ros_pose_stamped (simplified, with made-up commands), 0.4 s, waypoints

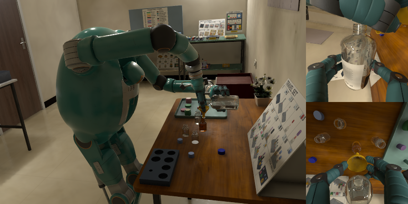R 449 80 126, 18 6 -98, -22 98 2, 41, tips 0 -29 145, 12 27 146, -12 30 147. L 543 104 143, 44 -90 -3, -10 -2 -99, 58, tips 0 39 145, 12 -37 147, -12 -37 147. Base. Camera 627 -1092 587, -32 88 -34, 95 31 -8
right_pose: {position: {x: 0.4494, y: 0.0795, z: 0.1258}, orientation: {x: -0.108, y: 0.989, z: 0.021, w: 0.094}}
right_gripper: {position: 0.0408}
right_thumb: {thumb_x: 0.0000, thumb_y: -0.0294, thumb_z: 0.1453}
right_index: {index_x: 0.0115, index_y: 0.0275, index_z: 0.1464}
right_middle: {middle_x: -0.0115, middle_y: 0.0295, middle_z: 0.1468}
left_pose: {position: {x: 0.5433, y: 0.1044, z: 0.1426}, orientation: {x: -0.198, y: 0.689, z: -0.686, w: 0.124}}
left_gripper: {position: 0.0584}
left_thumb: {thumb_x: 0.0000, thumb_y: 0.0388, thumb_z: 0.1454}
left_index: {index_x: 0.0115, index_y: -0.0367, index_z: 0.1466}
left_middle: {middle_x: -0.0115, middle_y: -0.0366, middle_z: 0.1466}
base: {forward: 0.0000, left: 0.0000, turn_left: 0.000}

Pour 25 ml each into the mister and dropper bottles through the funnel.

right_pose: {position: {x: 0.4493, y: 0.0798, z: 0.1259}, orientation: {x: -0.108, y: 0.989, z: 0.021, w: 0.094}}
right_gripper: {position: 0.0259}
right_thumb: {thumb_x: 0.0000, thumb_y: -0.0205, thumb_z: 0.1433}
right_index: {index_x: 0.0115, index_y: 0.0213, index_z: 0.1456}
right_middle: {middle_x: -0.0115, middle_y: 0.0225, middle_z: 0.1456}
left_pose: {position: {x: 0.5431, y: 0.1048, z: 0.1429}, orientation: {x: -0.198, y: 0.689, z: -0.686, w: 0.124}}
left_gripper: {position: 0.0439}
left_thumb: {thumb_x: 0.0000, thumb_y: 0.0097, thumb_z: 0.1383}
left_index: {index_x: 0.0115, index_y: -0.0147, index_z: 0.1423}
left_middle: {middle_x: -0.0115, middle_y: -0.0127, middle_z: 0.1416}
base: {forward: -0.0002, left: 0.0000, turn_left: 0.000}
